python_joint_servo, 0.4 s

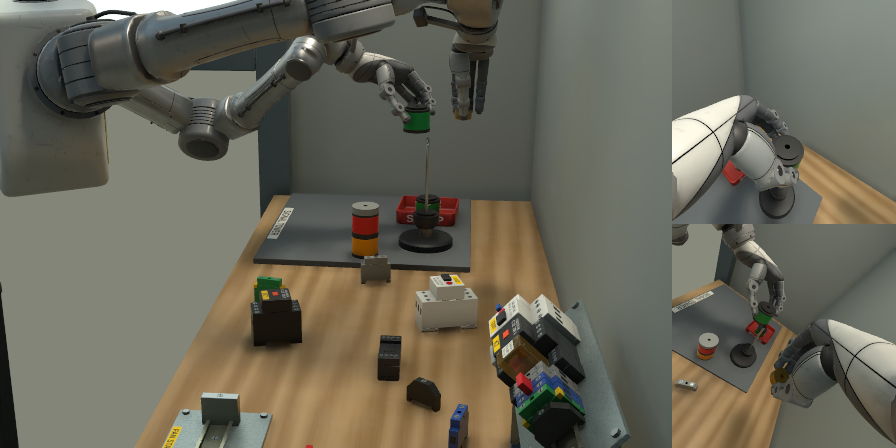R joints 93 72 -83 99 115 -51 -15, 688 -245 314, 0 0 -100, 55 84 1, 20, tips 15 31 134, 26 67 136, 7 68 135, -11 62 132. L joints 52 15 -37 106 17 -86 96, 709 -59 268, 22 -63 -74, -94 -34 1, 43, tips 13 -19 134, 25 -78 135, 7 -79 135, -11 -74 132. Torso joints 742. Base. Camera -206 -1614 656, 41 85 -32, 90 -44 -1
right.servo_j([1.630, 1.261, -1.444, 1.728, 1.999, -0.890, -0.265])
right.gripper.move(0.020)
right.move_thumb(0.015, 0.031, 0.134)
right.move_index(0.026, 0.067, 0.136)
right.move_middle(0.007, 0.068, 0.135)
right.move_ring(-0.011, 0.062, 0.132)
left.servo_j([0.910, 0.264, -0.654, 1.844, 0.301, -1.499, 1.675])
left.gripper.move(0.043)
left.move_thumb(0.013, -0.019, 0.134)
left.move_index(0.025, -0.078, 0.135)
left.move_middle(0.007, -0.079, 0.135)
left.move_ring(-0.011, -0.074, 0.132)
torso.move(0.742)
base.move(0.000, 0.000, 0.000)

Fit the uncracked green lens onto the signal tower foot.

right.servo_j([1.630, 1.262, -1.444, 1.731, 1.998, -0.888, -0.263])
right.gripper.move(0.005)
right.move_thumb(0.016, 0.044, 0.130)
right.move_index(0.024, 0.058, 0.133)
right.move_middle(0.007, 0.065, 0.134)
left.servo_j([0.940, 0.254, -0.671, 1.771, 0.302, -1.450, 1.683])
left.gripper.move(0.028)
left.move_thumb(0.014, -0.038, 0.131)
left.move_index(0.024, -0.069, 0.133)
left.move_middle(0.006, -0.073, 0.134)
left.move_ring(-0.011, -0.073, 0.131)
